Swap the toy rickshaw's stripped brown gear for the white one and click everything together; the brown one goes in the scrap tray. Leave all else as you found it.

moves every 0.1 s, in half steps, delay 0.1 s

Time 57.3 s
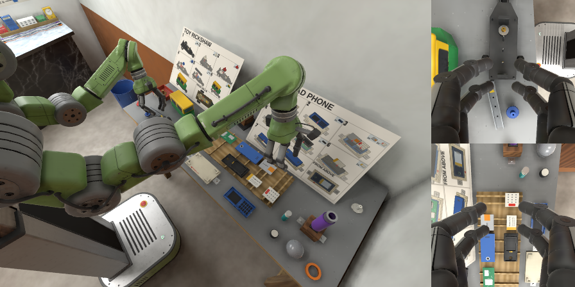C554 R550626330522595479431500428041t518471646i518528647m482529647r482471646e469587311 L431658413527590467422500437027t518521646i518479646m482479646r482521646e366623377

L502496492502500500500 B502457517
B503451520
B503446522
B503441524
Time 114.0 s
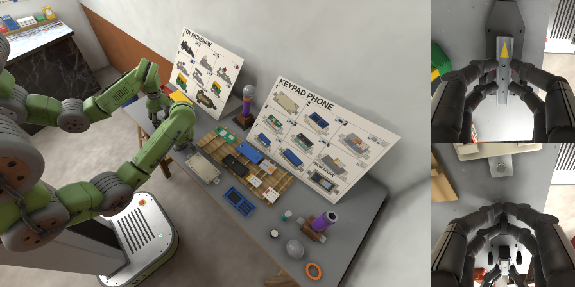C554 R459674377481595525422501437000t518494646i518507646m482512646r482489647e424632304 L439665403502600500422501437013t519515645i518486646m482486646r482515646e371628376

L498528498
L498532500
L498532500
L498532500
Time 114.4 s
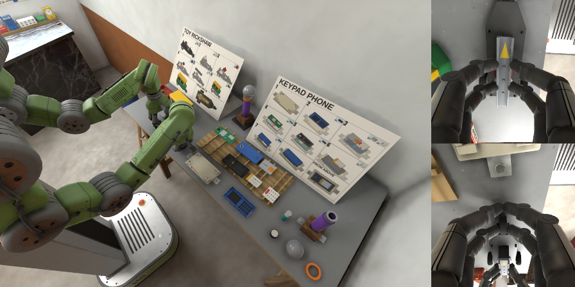C554 R459674377482595525422501438000t518494646i518507646m482512646r482487647e424632304 L439666403503600501422503437013t518515645i518487645m482486645r482515645e371629376

hold
L498524500
L498514500
L498506498
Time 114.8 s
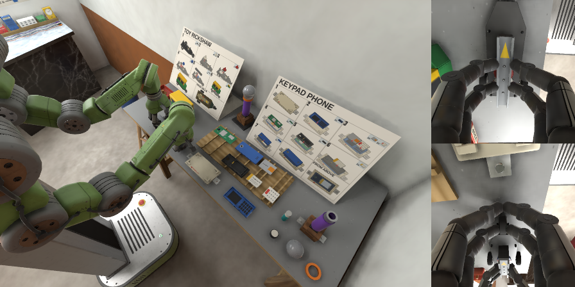C554 R459674377482595525422501438000t518494646i518507646m482511646r482487647e424632304 L439666403502600501422502437013t518516645i518487645m482486645r482515645e371629376

L498500498
L498500498
L498500498
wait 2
Lt500484494i500524489m500524489r500476489
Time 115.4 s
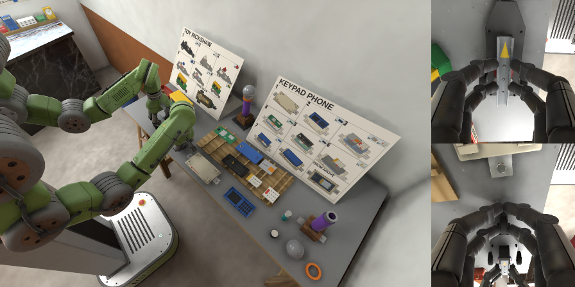C554 R459674377481595524422501437000t518494646i518507646m482512646r482488647e424632304 L439666403501600500422501437013t519516645i518487645m482486646r482515645e371628376

L498498498t500501500i500501500m500501500r500499500
Li500499500m500499500r500501500
L498498500t500501500r500501500
L500482504t500501499i500499499m500499499r500501499
L506462512498500498500t500502499i500499499m500499499r500502499
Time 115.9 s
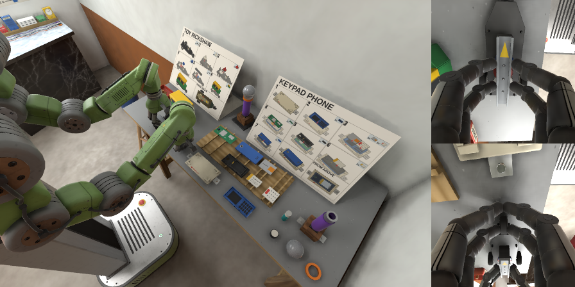C554 R459674377481595524422501437000t518494646i518507646m482512646r482488647e424632304 L439665403501600500422501437018t519518645i518484646m482484646r482517646e371628376

L518446536492500494500t500510500i500489500m500489500r500510500
L530444560484502488500t500516502i500483501m500484501r500515501
L540456580480504484500t500519502i500480501m500480501r500518501
L544472590478504484500t500519501i500480500m500481500r500519500
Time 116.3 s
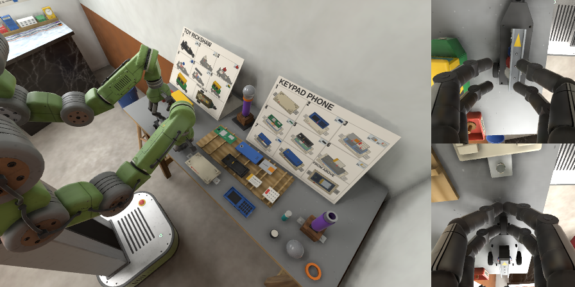C554 R459674377481595525422501437000t518494646i518507646m482512646r482488647e424632304 L443656410506600494422501437036t518528646i518475646m482475646r482526646e376622381

L544486592478502482500t500518500i500481500m500481500r500519500
L542492588480502482500t500515500i500483500m500483500r500517500
L534500570486502486500t500508500
L524502548490502488500
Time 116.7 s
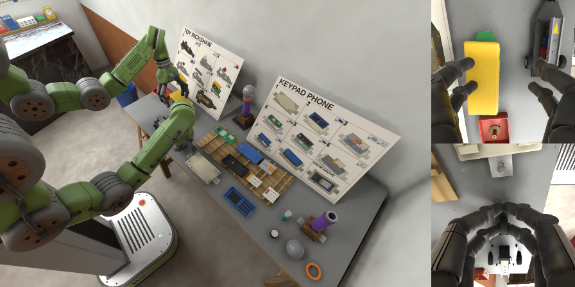C554 R460674377481595524422501437000t518494646i518507646m482512646r482489647e423632304 L453652428516596478421499439083t519551647i518452647m482452647r482549647e386618396

L512502524
hold
L498500498
hold
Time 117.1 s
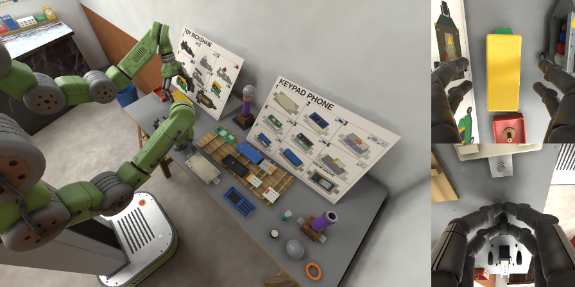C554 R459674377481595524422501437000t518494646i518507646m482513646r482489647e423632304 L456653435521594473420500440091t519554647i518446647m482447647r482554647e389618402

hold
hold
L500506498t500494500i500505500m500504500r500495500
L500512498
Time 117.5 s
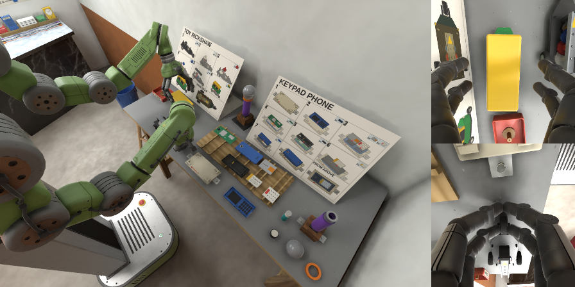C554 R459674377481595524422501437000t518494646i518507646m482513646r482489647e423632304 L456653435521594473420501440091t519554647i518446647m482447647r482554647e389618402

L498520498i500505500m500504500r500495500
L498528498i500505500m500505500r500495500
L498534498i500505500r500495500
L500536498t500499500i500505500m500505500r500495500
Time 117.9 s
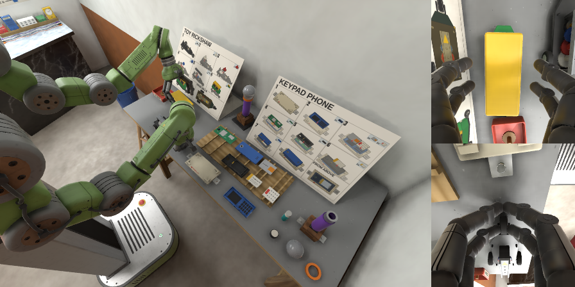C554 R459674377481595524422501437000t518494646i518507646m482513646r482489647e423632304 L456657435521594473420500440080t519548647i518452647m482451647r482548647e388620402

L500534498t500497500i500505500m500505500r500495500
L500532500t500497500i500505500m500505500r500495500
L498524500t500497500i500505500m500505500r500495500
L498516498t500496500i500505500m500505500r500495500
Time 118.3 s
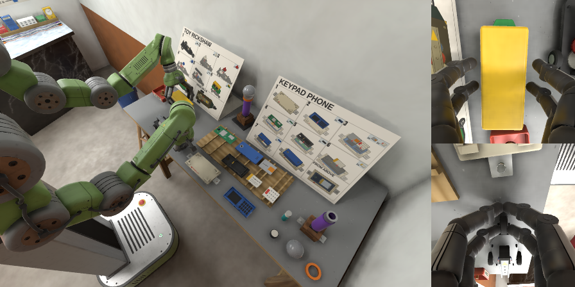C554 R459674377481595524422501437000t518494646i518507646m482513646r482489647e423632304 L456664435521594473420500440071t519546647i518458647m482457647r482542647e388623401

Lt500496500i500505500m500505500r500495500
L498502498t500495500i500505500m500505500r500495500
Lt500495500i500505500m500505500r500495500
Lt500495500i500505500m500505500r500499500
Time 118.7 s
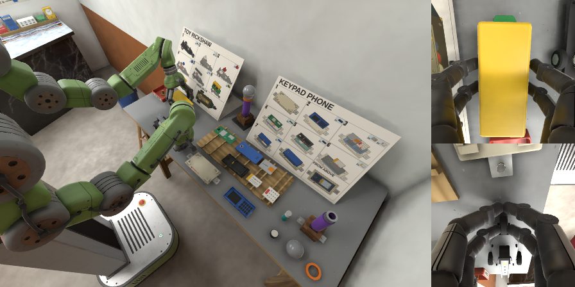C554 R459674377481595524422501437000t518494646i518507646m482513646r482489647e423632304 L456667435521594473420501440061t519541647i518464647m482463647r482537647e387624401

Lt500495500i500499500m500501500
Lt500495500i500499500
Lt500493499i500511498m500511498r500489498
L500498498t500481495i500532491m500531491r500470492
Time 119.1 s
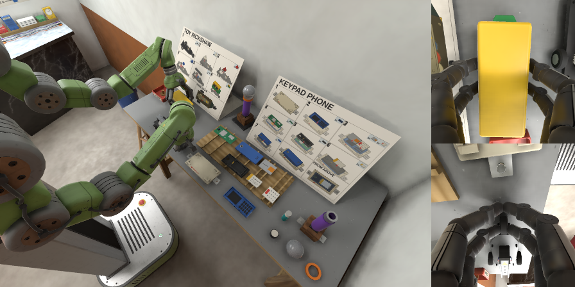C554 R459674377481595524422501437000t518494646i518507646m482513646r482489647e423632304 L456667435521594473420501440056t519535647i518464647m482464647r482536647e387624401

L500490498t500469489i500547480m500547480r500455482
L500478498t500466487i500549477m500548477r500452478
L498470498
L498468500
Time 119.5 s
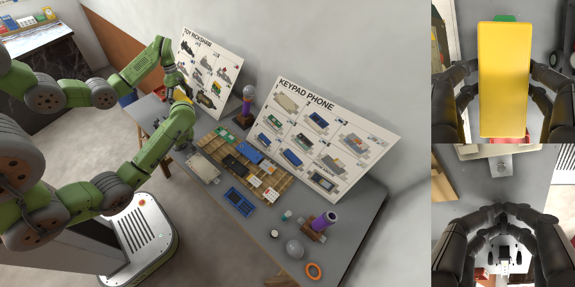C554 R460674377481595524422501437000t518494646i518507646m482513646r482489647e423632304 L456664435521594473420501440051t519534646i518467646m482467646r482534646e388624401

L498478500r500453479
hold
hold
hold
L496478492
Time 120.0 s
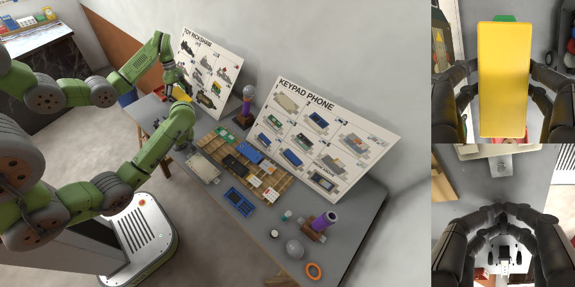C554 R460674377481595524422501437000t518494646i518507646m482513646r482489647e423632304 L456661435521594473420501440051t519534646i518467646m482467646r482534646e388622401

L490456480
L478446456
L466454432500498500500
L460466416
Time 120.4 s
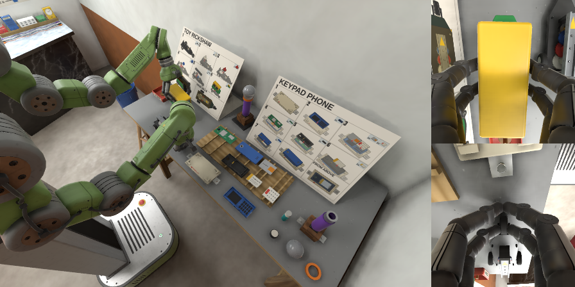C554 R460674377481595524422500437000t518494646i518507646m482513646r482489647e423632304 L454654430521594474420501440051t519534646i518467646m482467646r482534646e386621399

L456478410
L454488410498500502500
L456496414
L464502430498498502500
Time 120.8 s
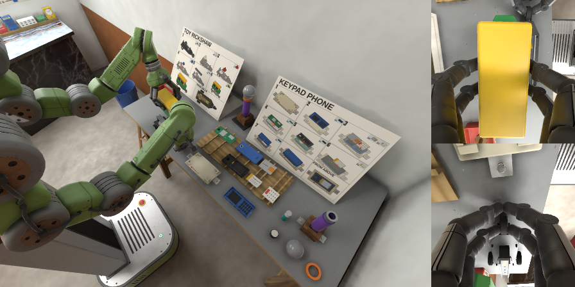C554 R459674377481595524422501437000t518494646i518507646m482513646r482489647e423632304 L445648413522594474421502439051t519534646i518467646m482467646r482534646e375621386

L476508450
L488510472
L496510490
Le486468490
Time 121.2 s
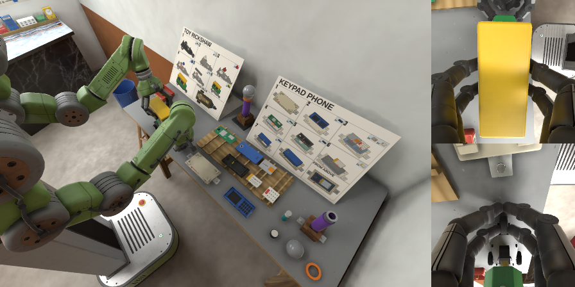C554 R459674377481595524422501437000t518494646i518507646m482512646r482489647e424632304 L440650402522594474422501438051t519534646i518467646m482467646r482534646e368624379

L498502500
hold
hold
hold
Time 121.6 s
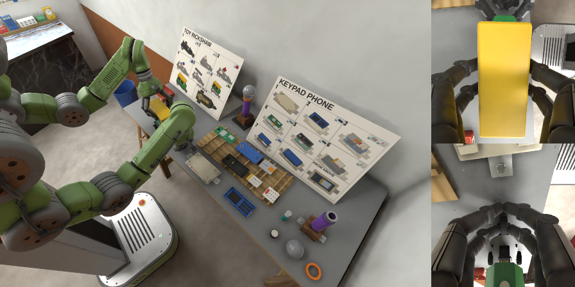C554 R459674377481595524422501437000t518494646i518507646m482513646r482489647e424632304 L440651402522594474422501438051t519534646i518467646m482467646r482534646e368624379

L498506498500500498500
L498514498
L500524500500500498500e492514496
L500530500
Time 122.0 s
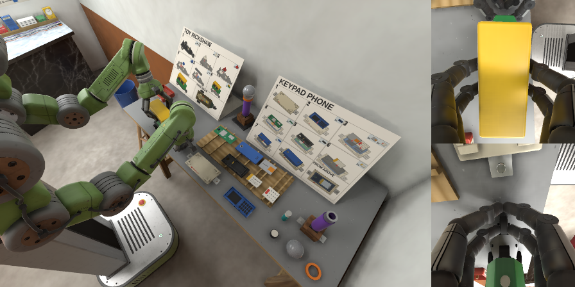C554 R459674377481595524422501437000t518494646i518507646m482513646r482489647e424632304 L440653402522594474422501438051t519534646i518467646m482467646r482534646e368626379

L500530498
L500524498
L498518500
L498512500
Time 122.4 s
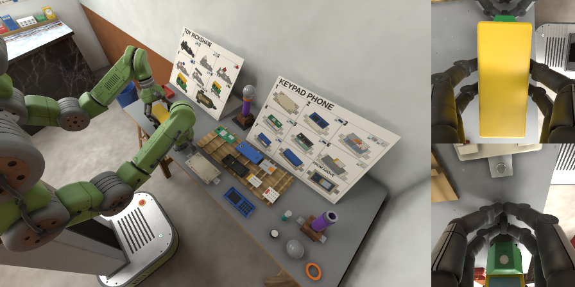C554 R459674377481595524422501437000t518494646i518507646m482513646r482489647e424632304 L440659402523594474422501438051t519534646i518467646m482467646r482534646e367629379

L498508500
L498508498
L500508498
L500506498
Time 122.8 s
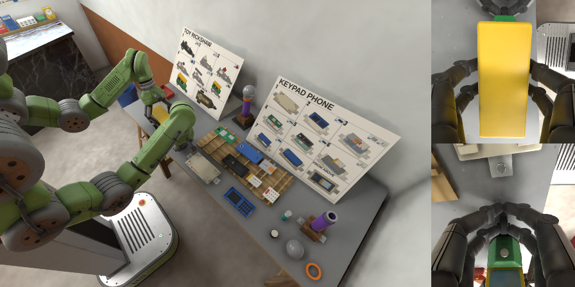C554 R459674377481595524422501437000t518494646i518507646m482513646r482489647e424632304 L440661402523594474422501438051t519534646i518467646m482467646r482534646e366630378

hold
hold
L500510500
L498514500
L498522498
